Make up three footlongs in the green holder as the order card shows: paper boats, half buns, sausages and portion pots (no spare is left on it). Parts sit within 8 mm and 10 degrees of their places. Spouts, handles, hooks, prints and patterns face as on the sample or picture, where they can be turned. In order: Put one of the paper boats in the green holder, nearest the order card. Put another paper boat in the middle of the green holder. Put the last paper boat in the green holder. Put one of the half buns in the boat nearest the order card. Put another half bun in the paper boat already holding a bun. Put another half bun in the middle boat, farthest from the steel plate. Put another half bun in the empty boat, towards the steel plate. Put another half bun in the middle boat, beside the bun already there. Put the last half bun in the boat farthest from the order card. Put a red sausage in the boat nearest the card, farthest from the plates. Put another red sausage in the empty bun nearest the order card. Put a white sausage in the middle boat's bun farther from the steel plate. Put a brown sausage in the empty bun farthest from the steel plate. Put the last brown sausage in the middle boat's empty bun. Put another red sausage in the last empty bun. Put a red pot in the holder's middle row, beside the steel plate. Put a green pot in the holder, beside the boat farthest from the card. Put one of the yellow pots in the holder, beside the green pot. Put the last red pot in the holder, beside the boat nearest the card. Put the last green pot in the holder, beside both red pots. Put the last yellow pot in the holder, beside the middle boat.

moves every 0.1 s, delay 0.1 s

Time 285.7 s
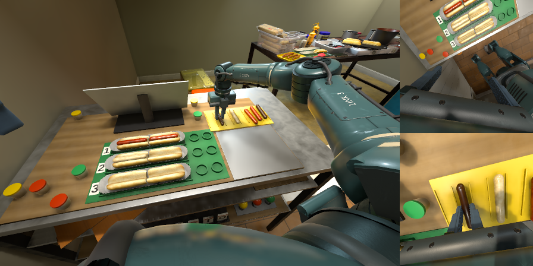C544 R521611394500600500598500521017e565538334 L435528289500600500587500451110e384501241 E476544

R494473494500496500500
R486462486500493500500
R473456473500486500500
R461457460499478500500
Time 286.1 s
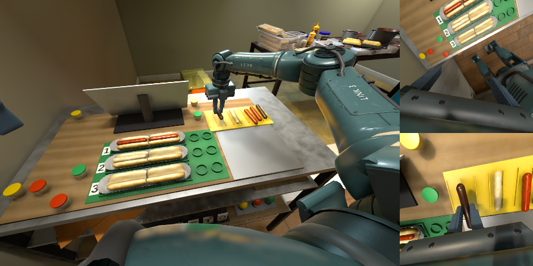C544 R515597387500600501595500532017e568531334 L435528289500600500587500451110e384501241 E476544

R454465453499474500500
R451476450500472500500e485483501
R449488449500472500500e478487502
R449497448499472500500e473494503
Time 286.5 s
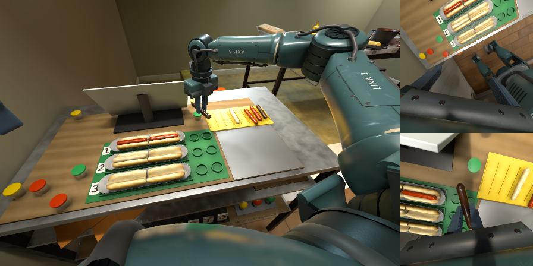C544 R492586363500600501571499571017e563523333 L435527289500600500587500451110e384501241 E476544

R450500449499472500500e469497503
R450501449499471500500e465498502
R450500449500471500500e460498500
R450501449500472500500e456500498
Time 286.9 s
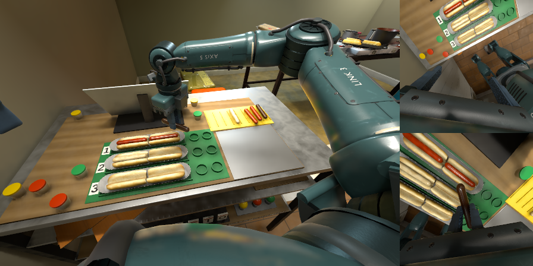C544 R470586340501600501534499594017e547522334 L435527289500600500587500451110e384500241 E476544

R449504450499472501500e453501495
R450508450499472501500
R453514452500474500500
R457519457500476500500
